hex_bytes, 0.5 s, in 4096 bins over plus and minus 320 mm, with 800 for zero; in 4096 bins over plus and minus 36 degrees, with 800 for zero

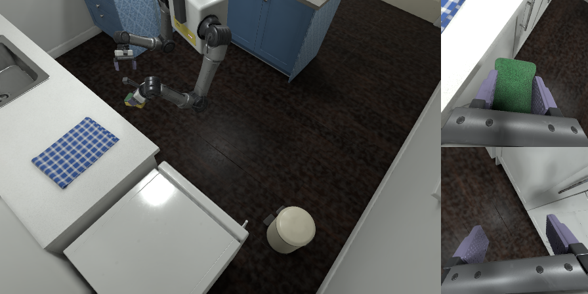R -535 1197 1222, 4 79 -62, -83 -32 -45, 94. L -402 1076 886, -69 70 16, 29 7 96, 52. Base. Camera 2051, 3 87 49, 100 -4 0

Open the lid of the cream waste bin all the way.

80080080080080080000080080080080080080077D760B0FB65
